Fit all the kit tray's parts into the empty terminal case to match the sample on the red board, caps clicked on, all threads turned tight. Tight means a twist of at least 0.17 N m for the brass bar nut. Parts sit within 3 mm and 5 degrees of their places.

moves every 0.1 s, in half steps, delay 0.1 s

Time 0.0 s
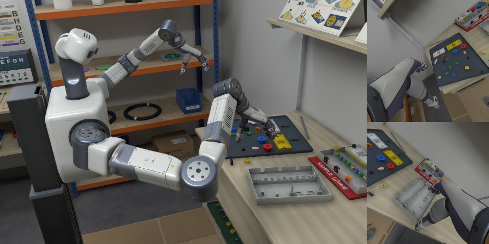C526 R549649512500600500596500526096t515488623i521606624m504606625r487607622l472604602e498636434 L502623624500600500403500474096t515512623i521394624m504394625r487393622l472396602e420620655

hold
Rm500498500
Ri498500500m500481499r500489501l500498501
Ri496500500m500456485r500458494l502476507
Ri495500500m502444462r502436467l506446496
Rm502458456r503448447l507438468
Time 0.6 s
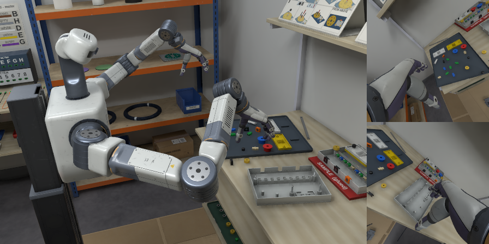C526 R549649512500600500596500526087t515488623i518605624m504573618r487578620l473590608e498636434 L502623624500600500403500474096t515512623i521394624m504394625r487393622l472396602e420620655

Ri498500500m502481468r502475456l504461454
Rl502488462
Rm500499494
Rm500500495r500501495l501501494
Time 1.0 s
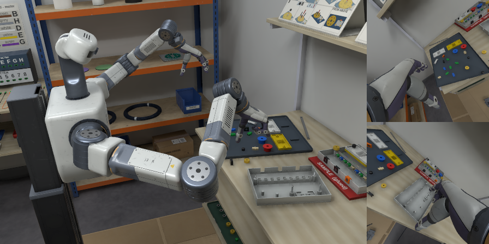C526 R549649512500600500597500526072t515488623i516605624m506543579r490539571l478539563e498636434 L502623624500600500403500474096t515512623i521394624m504394625r487393622l472396602e420620655

R500496500l500500498 L500496500
R500486500e500486500 L500486500e500486500
R500470500e500470500 L500470500e500470500
R500456500e500456500 L500456500e500456500
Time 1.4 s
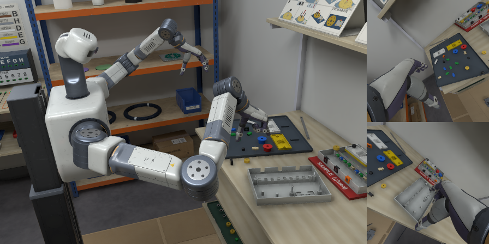C526 R549647512500600500597500526072t515488623i516605624m506543574r490540567l478539560e499635434 L502621624500600500403500474096t515512623i521394624m504394625r487393622l472396602e420619655

R500446500e501450502 L498446501e504450498
R500442500e501446502 L500442500e504446498
R500444500e501446502 L500444500e502448499
R500448500e500448500 L500448500e500448500
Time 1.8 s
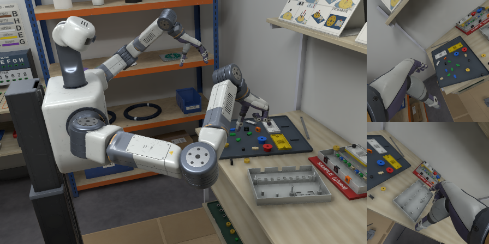C526 R549635512500600500597500526072t515488623i516605624m506543574r490540566l478539560e499623435 L502609624500600500403500474096t515512623i521394624m504394625r487393622l472396602e420607654

R500452500e500450500 L500452500e500450500
R500452500e500452500 L500452500e500452500
R500454500e500454500 L500454500e500454500
R500456500e500454500 L500456500e500454500
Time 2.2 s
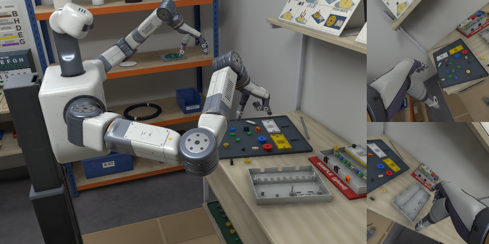C526 R549626512500600500597500526072t515488623i516605624m506543574r490540566l478539560e499613435 L502599624500600500403500474096t515512623i521394624m504394625r487393622l472396602e420598654

R500454500e500452500 L500454500e500452500
R500456500e499454498 L500456500e498452501
R500464500e499460498 L500464500e494458502
R500480500e499476498 L500480500e494474502
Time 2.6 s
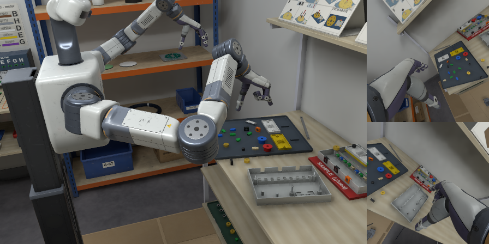C526 R549618512500600500596500526072t515488623i516605624m506543574r490540566l478539560e499606435 L502592624500600500403500474096t515512623i521394624m504394625r487393622l472396602e420590654

R500494500
hold
hold
hold
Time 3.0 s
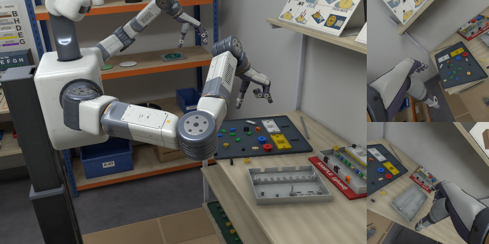C526 R549617512500600500596500526072t515488623i516605624m506543574r490540566l478539560e498603434 L502590624500600500403500474096t515512623i521394624m504394625r487393622l472396602e419587655

hold
B500500501
B501500505
L500500500 B502500514
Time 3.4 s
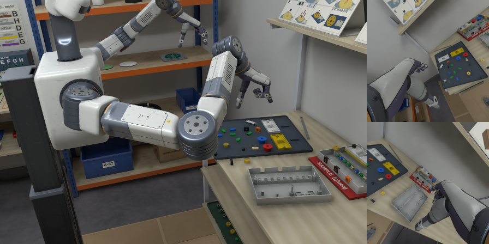C526 R549616512500600500596500526072t515488623i516605624m506543574r490540566l478539560e499603434 L502590624500600500404500474096t515512623i521394624m504394625r487393622l472396602e420587655

B503500524
B505500534
B506500543
B508499552
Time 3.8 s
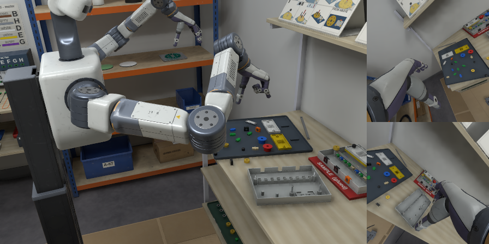C526 R550616525500600500594500534072t515488623i516605624m506543574r490540566l478539560e505603442 L495590632500600500406500466096t515512623i521394624m504394625r487393622l472396602e412587657

B509499559
B510499565
B511498572
B512497577
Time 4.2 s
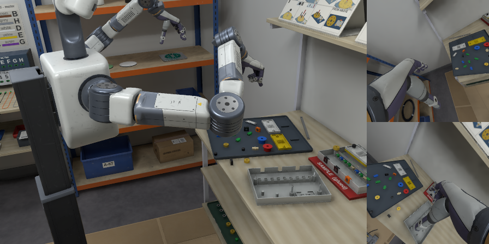C526 R550616554500600500587500550072t515488623i516605624m506543574r490540566l478539560e519603463 L476590650500600500413500450096t515512623i521394624m504394625r487393622l472396602e392587659

B512497580
B512496583
B512494584
B512494584
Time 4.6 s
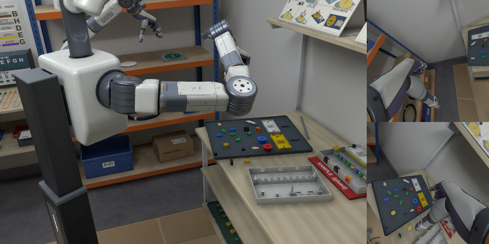C526 R542616591500600500573500569072t515488623i516605624m506543574r490540566l478539560e533603495 L448590667500600500427500431096t515512623i521394624m504394625r487393622l472396602e364587657

B512494582
B511493581
B509492578
B508493573
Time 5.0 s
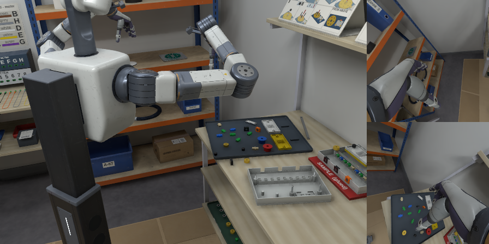C526 R524617628500600500552500586072t515488623i516605624m506543574r490540566l478539560e541603537 L413591677500600500448500415096t515512623i521394624m504394625r487393622l472396602e332587642

B508493569
B507493562
B505494556
B504495548
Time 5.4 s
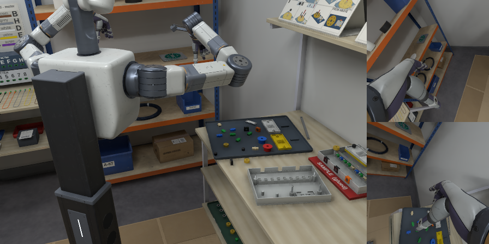C526 R508616647500600500537500593072t515488623i516605624m506543574r490540566l478539560e540603558 L390590677500600500463500407096t515512623i521394624m504394625r487393622l472396602e318587631

B503496538
B502496529
B501497520
B501499509
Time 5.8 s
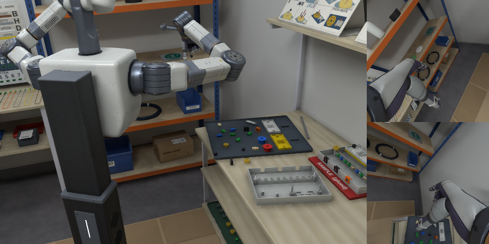C526 R496616658500600500527500596072t515488623i516605624m506543574r490540566l478539560e537603574 L376590674500600500473500404096t515512623i521394624m504394625r487393622l472396602e308587620

hold
hold
hold
hold
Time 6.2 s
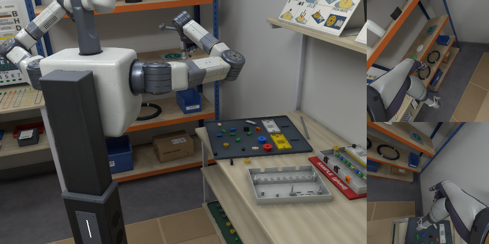C526 R495616658500600500526500597072t515488623i516605624m506543574r490540566l478539560e536603576 L375590674500600500474500403096t515512623i521394624m504394625r487393622l472396602e307587619

hold
R496502502500500504500
R488504503500502511500
R476508506500502520500
